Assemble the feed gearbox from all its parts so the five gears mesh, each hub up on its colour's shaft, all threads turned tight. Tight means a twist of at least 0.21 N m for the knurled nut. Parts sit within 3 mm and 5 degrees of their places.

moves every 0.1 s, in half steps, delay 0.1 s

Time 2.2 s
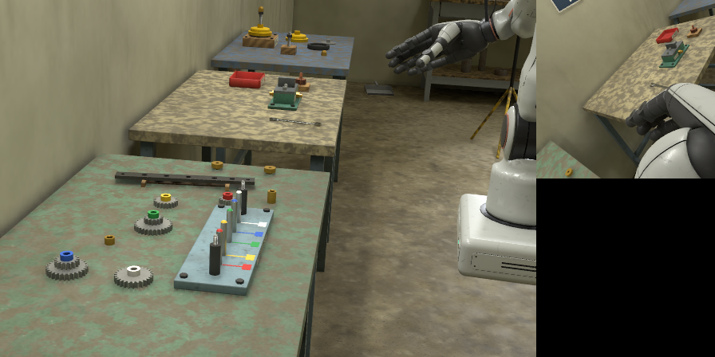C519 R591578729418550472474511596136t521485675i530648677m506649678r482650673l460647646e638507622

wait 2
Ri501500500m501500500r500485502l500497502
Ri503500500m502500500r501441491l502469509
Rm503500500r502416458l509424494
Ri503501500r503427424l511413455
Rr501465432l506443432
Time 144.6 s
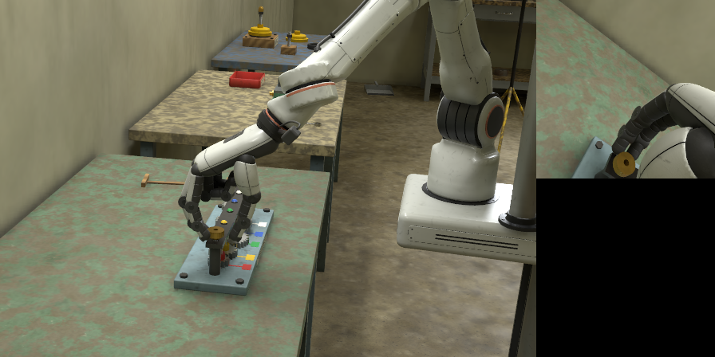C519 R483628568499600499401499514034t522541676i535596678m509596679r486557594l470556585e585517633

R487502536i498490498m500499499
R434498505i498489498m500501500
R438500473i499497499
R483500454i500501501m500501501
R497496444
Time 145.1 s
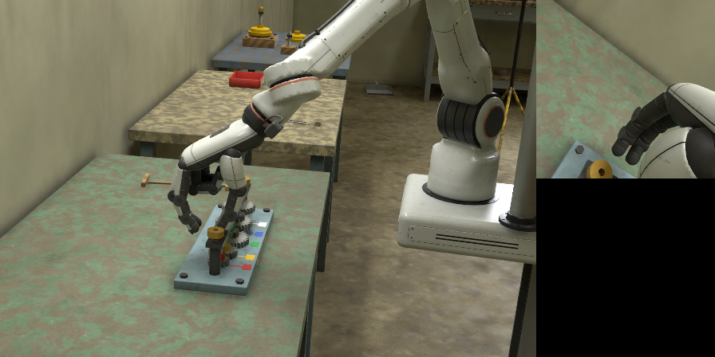C519 R477628573501600500401501515031t518539677i533590677m509592677r486557594l470556585e581519634

R483494442t510505500
R495494454t513512499
R526498474t507515498
R552496481t501504500
R552496481t498499501
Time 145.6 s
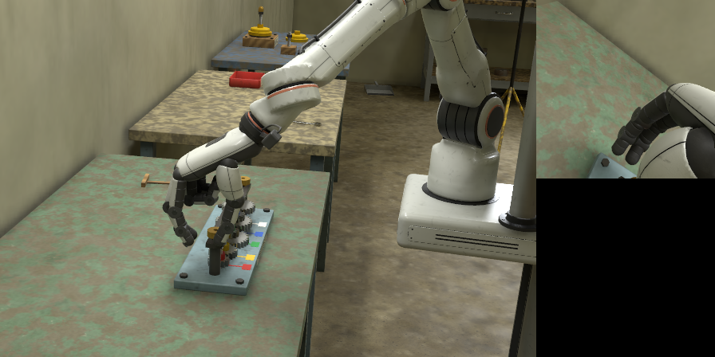C519 R478628561500600500401500515029t524542676i534592678m509592678r486557594l470556585e579522627

R528498504t497497501
R501498538t498498500
R495498562
R505500572m499495498
R521500564m499491497
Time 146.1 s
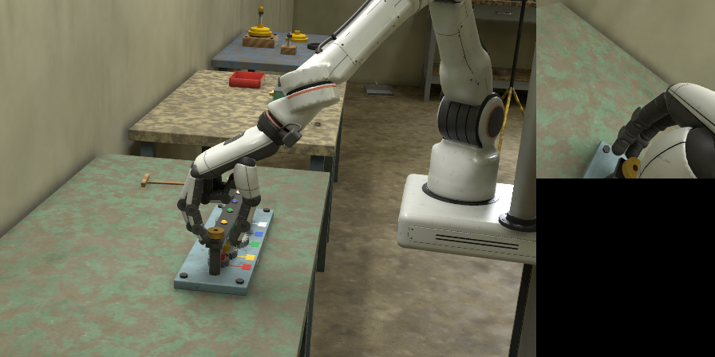C519 R483628564499600500401499514034t522540677i534592678m510600680r486557594l470556585e584518631

R527502556i499496499
R488502534i498490498m500499500
R434498505i499490497m500501500
R438500475i500497499
R483500454i500501500
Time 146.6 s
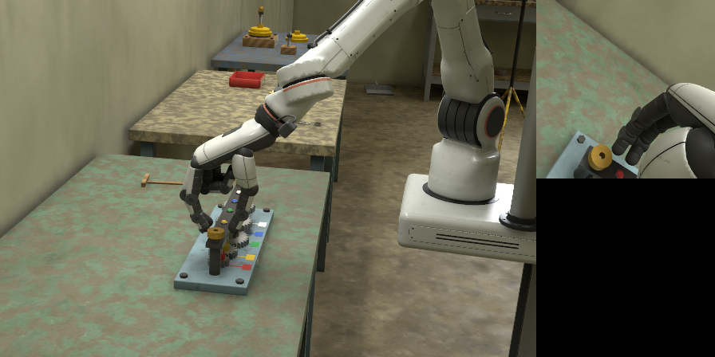C519 R480628575499600500401500515030t522540677i533591678m509591678r486557594l470556585e584517635

R497496444
R483496440t510504500
R495496454t512512499
R526498476t507514498
R550496483t501503499
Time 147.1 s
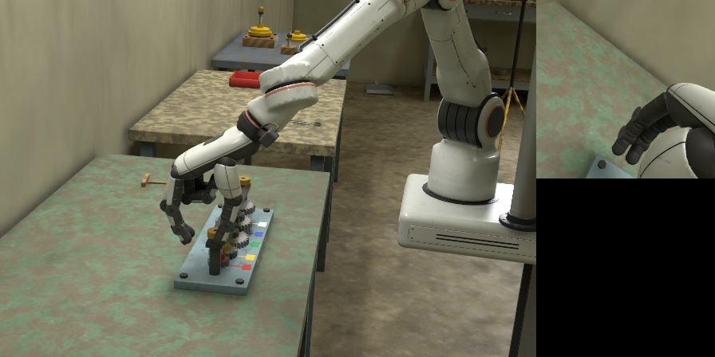C519 R476628562500600501401500515032t522539677i533592678m509593677r486557594l470556585e578523627

R552494481t498499500
R528498504
R503498538
R495500560m500499500
R505502570m499494499
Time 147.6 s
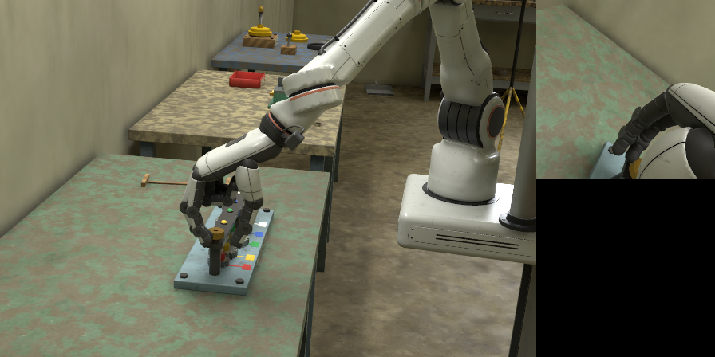C519 R483628561499600500401499514033t522541676i533592678m510598679r486557594l470556585e583519629

R519500564m499491498
R527500558m499493498
R487502536i498490498m500499499
R434498507i499490498m500501500
R432500495i500497500
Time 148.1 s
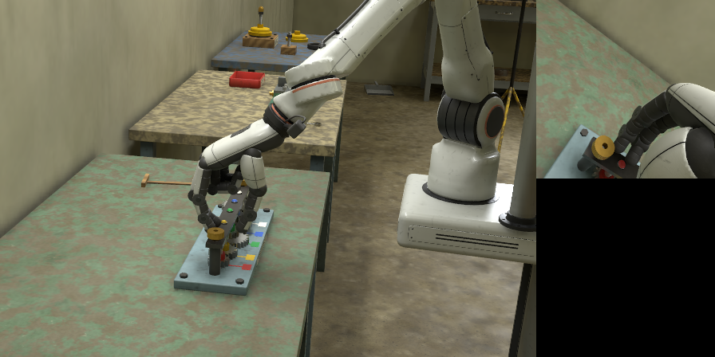C519 R484628575499600499401499515030t522541676i533593678m509590677r486557594l470556585e587515637

Ri500501500
R498496502
Ri500502500
R502498500
R506498480
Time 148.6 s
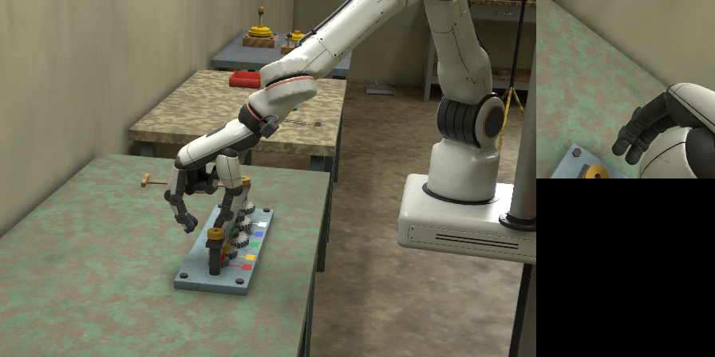C519 R476628575500600500401500515030t521540676i533592678m509592678r486557594l470556585e581518634

R513498456
R501498442
R483496440t511501501
R495496452t515511500
R526498474t509515498
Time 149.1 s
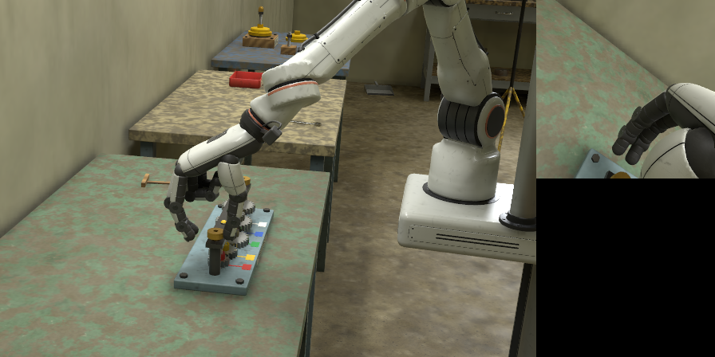C519 R476628564500600500401500515042t517529678i533593678m509592678r486557594l470556585e579522629

R550498483t501505499
R552496481t498500500
R530498502t496498500
R503498538
R495500562
